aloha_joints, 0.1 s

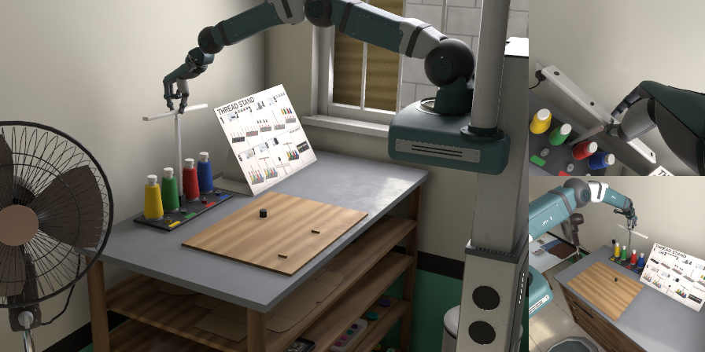R joints 4 65 49 28 2, 842 -33 312, 2 2 -100, 99 -10 2, 8, tips 15 29 124, 16 61 126, 6 44 69. Torso joints 816. Base. Camera -328 1674 846, 43 -84 -34, -89 -46 0
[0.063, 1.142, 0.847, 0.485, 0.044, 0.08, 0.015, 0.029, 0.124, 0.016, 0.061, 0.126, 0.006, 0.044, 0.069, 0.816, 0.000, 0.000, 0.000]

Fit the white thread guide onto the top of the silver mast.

[0.063, 1.154, 0.847, 0.471, 0.044, 0.00, 0.015, 0.033, 0.124, 0.016, 0.057, 0.125, 0.006, 0.044, 0.069, 0.816, 0.000, 0.000, 0.000]
